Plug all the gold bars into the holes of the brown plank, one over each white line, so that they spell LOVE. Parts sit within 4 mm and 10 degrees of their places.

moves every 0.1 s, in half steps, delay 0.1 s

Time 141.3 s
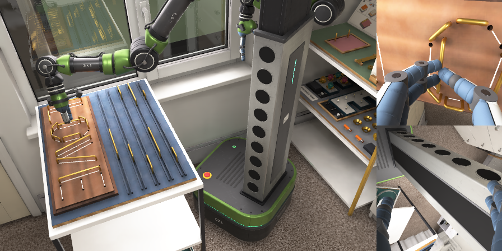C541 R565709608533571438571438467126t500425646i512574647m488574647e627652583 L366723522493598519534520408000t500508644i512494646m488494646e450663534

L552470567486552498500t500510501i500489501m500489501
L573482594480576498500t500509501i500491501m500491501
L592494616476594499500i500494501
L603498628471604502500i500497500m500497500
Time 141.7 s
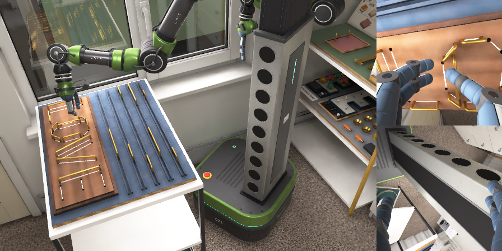C541 R565709608533571438571438467126t500425646i512574647m488574647e627652583 L375719532499599513505513401018t500518645i512483647m488483647e458668539

L610498633471608506500
L612498635472610511500
L612502633476612515500
L611508631479608520500
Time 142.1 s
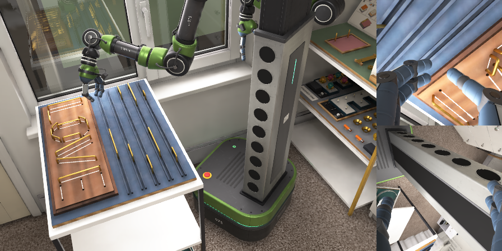C541 R565709608533571438572438467126t500425646i512574647m488574647e627652583 L392718554498600497447496415021t500520645i512481647m488481647e480676546

L600516617483598520500
L584520599490584519500
L560522570494560513500
L537520543499536508500
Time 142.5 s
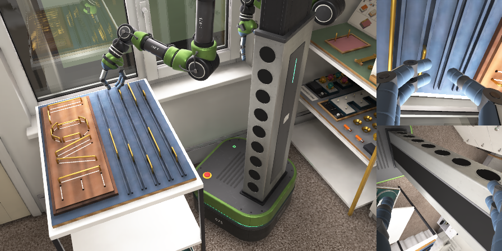C541 R565709608533571438572438467126t500425646i512574647m488574647e627652583 L407721572484598491412481455021t500520645i512481647m488481647e502680541

L518514520500518502500
hold
hold
L500502502502500500500
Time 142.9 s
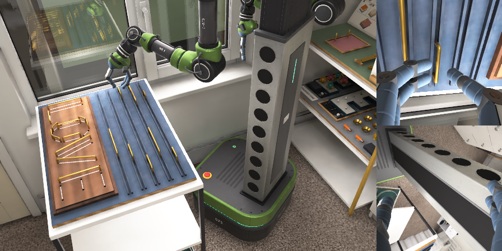C541 R565709608533571438572438467126t500425646i512574647m488574647e627652583 L410723576481598492408479466021t500520645i512481647m488481647e508680537

L500500500
hold
L500506500t500495500i500505500m500505500
L500518500
L498526500t500495500i500505500m500505500
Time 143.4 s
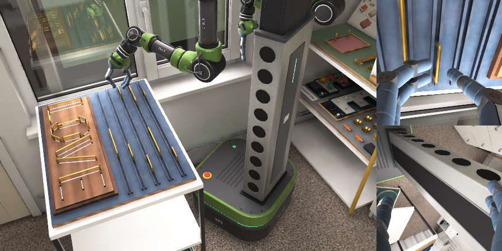C541 R565709608533571438572438467126t500425646i512574647m488574647e627652583 L410723576481598493408480466020t500519645i512482647m488482647e508680537

L498526500t500495500i500505500m500505500
L498518500t500495500i500505500m500505500
Lt500495500i500505500m500505500
Lt500495500i500505500m500505500
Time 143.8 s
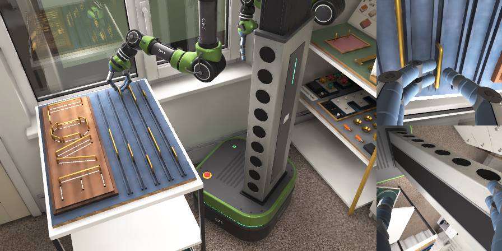C541 R565709608533571438572438467126t500425646i512574647m488574647e627652583 L410727576481598493408480466007t500512645i512488647m488488647e508680537

Lt500499500i500505500m500505500
Lt500497499i500502499m500502499
Lt500493496i500504497m500504497
L502494500t500488494i500506496m500506496
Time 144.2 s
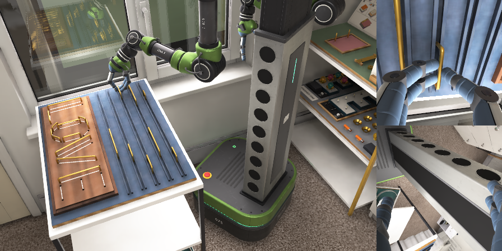C541 R565709608533571438572438467126t500425646i512574647m488574647e627652583 L410727576481598493408480466003t500511646i512491647m488491647e508680537

L502480500i500507497m500507497
L500462500t500491496i500508497m500508497
L500444498
L491436491500492500500
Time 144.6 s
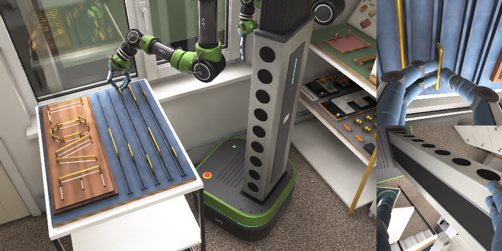C541 R565709608533571438572438467126t500425646i512574647m488574647e627652583 L410726576481598493408480466001t500509644i512491646m488491646e508680537

L480440479500480500500
L459456457500458500500
L434476431500436500500
L412490410498414500500
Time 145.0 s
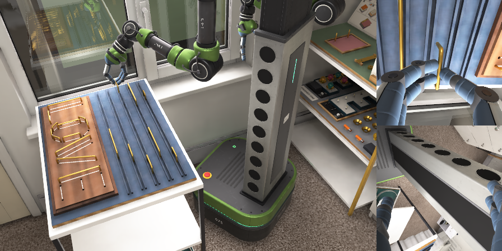C541 R565709608533571438572438467126t500425646i512574647m488574647e627652583 L407716573481598491412480457001t500509644i512491646m488491646e504680539

L396496396498400500500
L389498387498392500500
L386498383498388500500
L386498381498388500500
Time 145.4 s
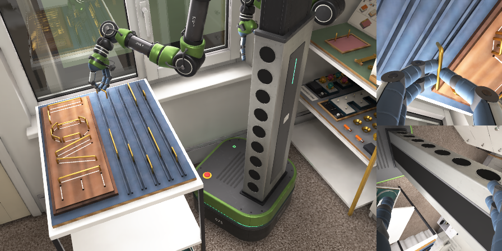C541 R565709608533571438572438467126t500425646i512574647m488574647e627652583 L394715560487598485438480424001t500509644i512491646m488491646e486678547

L386498381498388500500
L393496388498396502500
L406494400498408502500
L429494421498430500500
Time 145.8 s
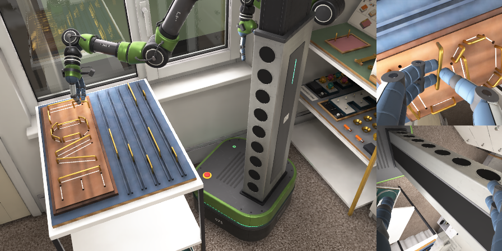C541 R565709608533571438572438467126t500425646i512574647m488574647e627652583 L374715539501598480501480402001t500509644i512491646m488491646e457667549

L456494446500452500500
L479496471500474500500
hold
L500498496
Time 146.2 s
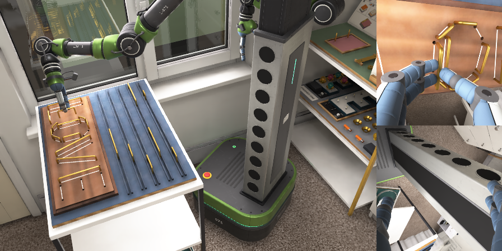C541 R565709608533571438572438467126t500425646i512574647m488574647e627652583 L364715528507598481533479408001t500509644i512491646m488491646e440653546

hold
L502498500
hold
L502500500
L502510500504500502500
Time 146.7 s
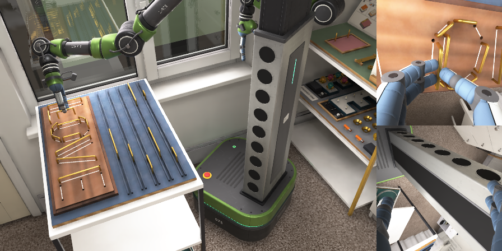C541 R565709608533571438572438467126t500425646i512574647m488574647e627652583 L364715527507598481534479408001t500509644i512491646m488491646e439652546

L500522498506500503500
L500532498508500503500
L502536498506500503500
L502532498
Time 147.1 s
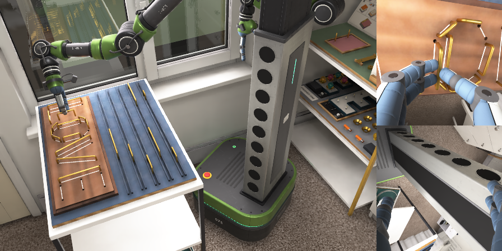C541 R565709608533571438572438467126t500425646i512574647m488574647e627652583 L363718527507598483534482408001t500509644i512491646m488491646e439652545

L502526498
L502520498
L502516500
hold
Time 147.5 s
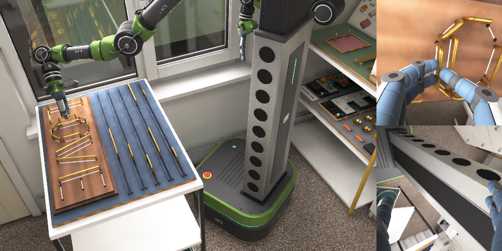C541 R565709608533571438572438467126t500425646i512574647m488574647e627652583 L363722527506599485534483408001t500509644i512491646m488491646e438652545

hold
hold
hold
L502500500
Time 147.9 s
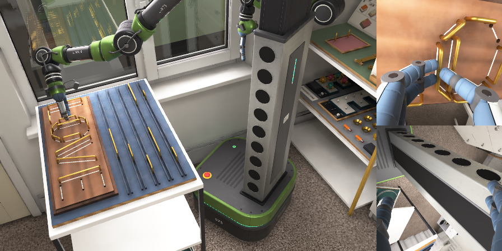C541 R565709608533571438572438467126t500425646i512574647m488574647e627652583 L363724527506599485534484408001t500509644i512491646m488491646e437651545

hold
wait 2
Lt500496498i500504498m500504498
Lt500501500i500501500m500501500
Lt500501500i500498500m500498500
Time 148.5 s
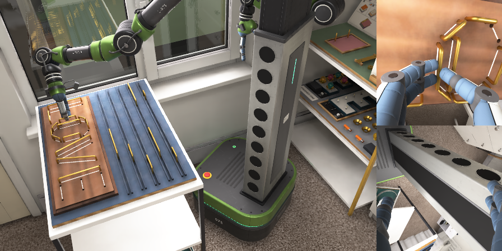C541 R565709608533571438572438467126t500425646i512574647m488574647e627652583 L363724527506599485534484408002t500510645i512491646m488491646e437651545

L502496500t500502500i500497500m500497500
L502486502t500502500i500497500m500497500
L501478504
L501478504t500502500i500498500m500498500
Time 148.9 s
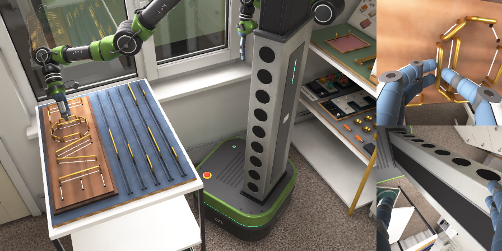C541 R565709608533571438572438467126t500425646i512574647m488574647e627652583 L363724527506599485535484408007t500512645i512488646m488488646e437651545

Lt500502500
hold
hold
hold
L504498499508500503500t500496500i500504500m500504500
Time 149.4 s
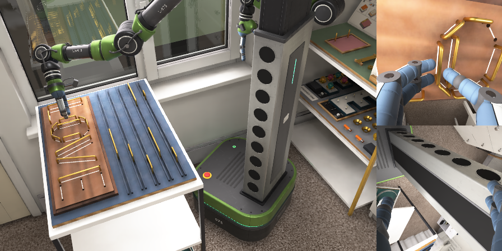C541 R565709608533571438572438467126t500425646i512574647m488574647e627652583 L363722528506599485534484408010t500514645i512487646m488487646e438652545

L504498497515500506500
L504500497515500506500i500504500m500504500
L504500499t500496500i500505500m500504500
L504506500m500504500
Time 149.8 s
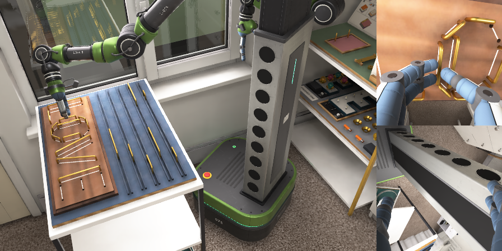C541 R565709608533571438572438467126t500425646i512574647m488574647e627652583 L363722528503600491535490407003t500510645i512490646m488490646e440654544

L502512500t500496500i500505500m500504500
L504524500t500498500i500501500m500502500
L504532500t500496498i500504498m500503498
L506530501
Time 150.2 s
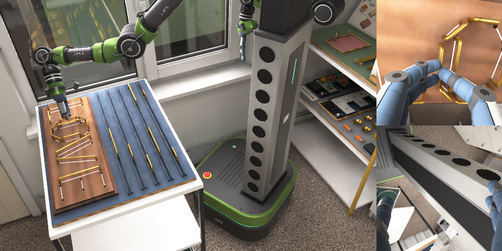C541 R565709608533571438572438467126t500425646i512574647m488574647e627652583 L363724528503600492535491407000t500507645i512494647m488494646e440654543

Lt500496499i500504499m500503499
Lt500496499
Li500503500
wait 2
L506508501t500498500i500502500m500502500
